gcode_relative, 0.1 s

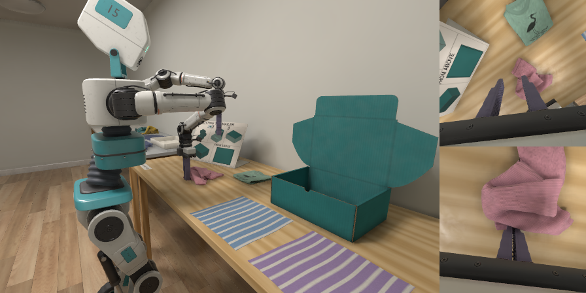R 354 -8 15, 0 0 -100, 3 -100 0, 3. L 548 -13 238, 0 0 -100, -48 -88 0, 42. Base. Camera -98 -1043 405, 52 83 -20, 84 -54 0

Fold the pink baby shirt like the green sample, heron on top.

T1 G91 G1 X-0.3 Y0.8 Z-0.8 A0.0 B0.0 C0.0 S0.0
